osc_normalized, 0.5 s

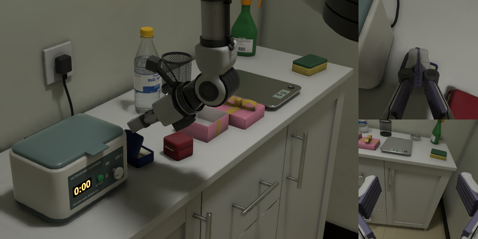R 591 -341 208, 69 72 -7, 71 -67 20, 96. L 563 474 93, 49 65 -58, 80 -60 0, 0. Camera -539 565 646, 89 -15 -44, -15 -99 2

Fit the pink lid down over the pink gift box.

[0.000, 0.003, 0.001, 0.000, 0.000, 0.000, -1.00, -0.078, 0.112, 0.051, 0.000, 0.000, 0.000, 1.00]
